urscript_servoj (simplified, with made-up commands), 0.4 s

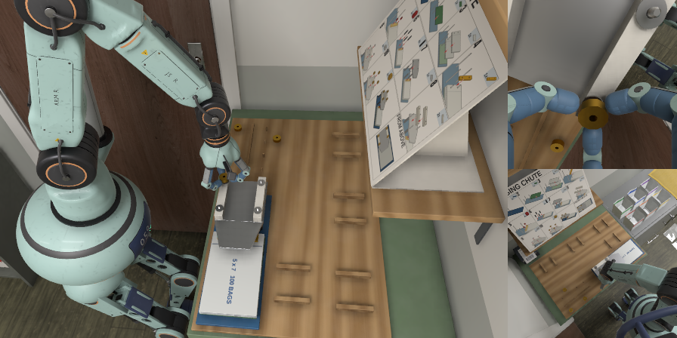R joints -16 5 137 -4 30 -158, 286 86 101, 0 0 -100, -100 6 0, 26, tips 0 -21 133, 18 11 132, -18 11 132. Torso joints 271. Base. Camera 482 -574 932, -12 64 -76, 99 11 -6
servoj([-0.2759, 0.0836, 2.3983, -0.0686, 0.5246, -2.7531])
rq_move(208)
set_thumb([0.000, -0.021, 0.133])
set_index([0.018, 0.011, 0.132])
set_middle([-0.018, 0.011, 0.132])
set_torso([0.271])
set_base([0.000, 0.000, 0.0000])

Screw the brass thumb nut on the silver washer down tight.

servoj([-0.2761, 0.0833, 2.3977, -0.0693, 0.5259, -2.8757])
rq_move(245)
set_thumb([0.000, -0.017, 0.132])
set_index([0.014, 0.008, 0.131])
set_middle([-0.014, 0.008, 0.131])
set_base([0.000, 0.000, -0.0001])
